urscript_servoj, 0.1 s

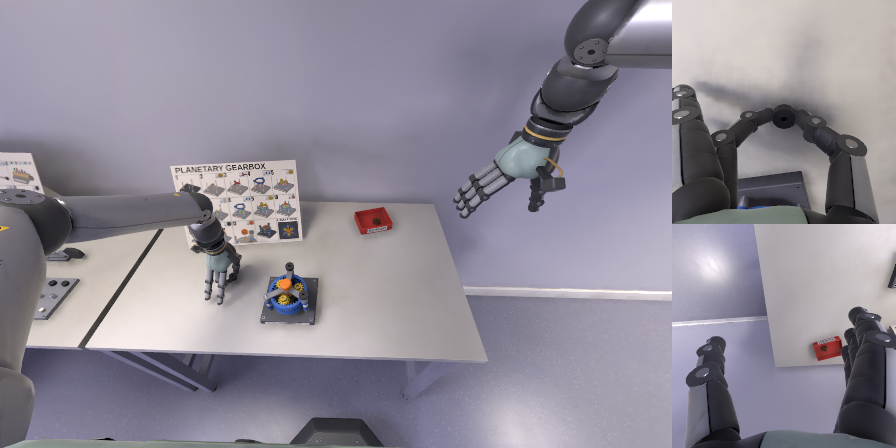R joints 142 41 -138 100 -75 34 47, 528 -326 397, 0 0 -100, 0 100 0, 126, tips 0 -75 145, 23 74 147, 0 74 147, -23 74 147. L joints 86 40 -125 73 -53 7 -72, 572 358 24, -1 0 -100, 95 -31 -1, 20, tips 0 20 144, 23 -92 138, 0 -18 146, -23 -92 138. Torso joints 872. Base. Camera 136 2 748, 68 2 -73, 2 -100 0
servoj([2.4790, 0.7199, -2.4134, 1.7495, -1.3046, 0.5963, 0.8277]) # right
rq_move(0) # right
set_thumb([0.000, -0.075, 0.145]) # right
set_index([0.023, 0.074, 0.147]) # right
set_middle([0.000, 0.074, 0.147]) # right
set_ring([-0.023, 0.074, 0.147]) # right
servoj([1.5015, 0.6970, -2.1803, 1.2678, -0.9280, 0.1308, -1.2518]) # left
rq_move(216) # left
set_thumb([0.000, 0.020, 0.144]) # left
set_index([0.023, -0.092, 0.138]) # left
set_middle([0.000, -0.018, 0.146]) # left
set_ring([-0.023, -0.092, 0.138]) # left
set_torso([0.872])
set_base([0.000, 0.000, 0.0000])

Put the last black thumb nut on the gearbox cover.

servoj([2.4798, 0.7209, -2.4133, 1.7510, -1.3047, 0.5959, 0.8283]) # right
servoj([1.5454, 0.7232, -2.1711, 1.3204, -0.9657, 0.1249, -1.2406]) # left
rq_move(245) # left
set_thumb([0.000, 0.013, 0.142]) # left
set_index([0.023, -0.090, 0.140]) # left
set_middle([0.000, -0.007, 0.143]) # left
set_ring([-0.023, -0.089, 0.140]) # left
set_base([0.000, 0.000, -0.0001])
